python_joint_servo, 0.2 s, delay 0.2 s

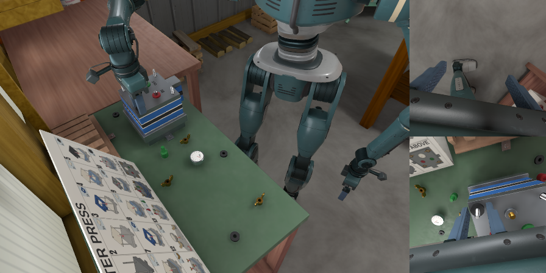R joints 67 63 -68 103 -100 93 64, 447 -333 1014, 1 0 -100, -45 -89 0, 31. L joints 6 34 -93 50 -162 15 -25, 97 327 495, -1 -1 -100, 99 -17 -1, 110. Torso joints 488. Camera 853 134 1533, -55 -35 -75, -46 88 -7
right.servo_j([1.161, 1.108, -1.181, 1.795, -1.744, 1.624, 1.116])
right.gripper.move(0.031)
left.servo_j([0.111, 0.601, -1.632, 0.866, -2.822, 0.266, -0.429])
left.gripper.move(0.110)
torso.move(0.488)

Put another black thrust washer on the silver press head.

right.servo_j([1.249, 1.129, -1.189, 1.795, -1.687, 1.681, 1.106])
left.servo_j([0.111, 0.603, -1.630, 0.869, -2.823, 0.267, -0.429])
